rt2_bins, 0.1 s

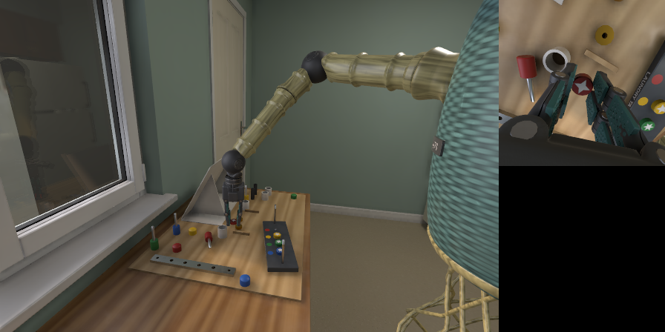R 737 -222 93, 0 0 -100, -91 -41 -1, 26. Base. Camera 332 539 563, 39 -88 -28, -91 -41 1

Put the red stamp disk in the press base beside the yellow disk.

0 112 118 126 128 128 128 255 128 128 128
